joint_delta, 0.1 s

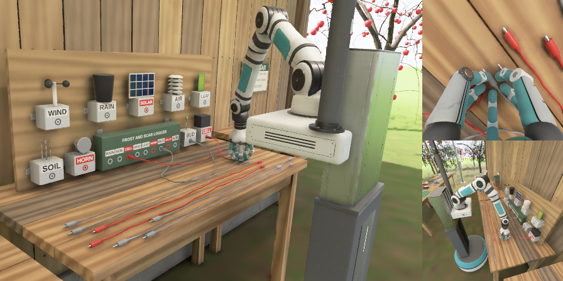R joints 32 52 103 157 -22 83, 491 -313 20, -1 -17 -99, 6 98 -17, 29, tips 0 -22 146, 21 -7 146, 14 19 147, -13 18 147, -22 -7 147. Torso joints 766. Base. Camera -370 1099 514, 58 -78 -25, -79 -60 6

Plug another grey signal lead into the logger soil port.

R503505496498502499501t500499501i502500501m500499500r500500500l499500500 B500500500
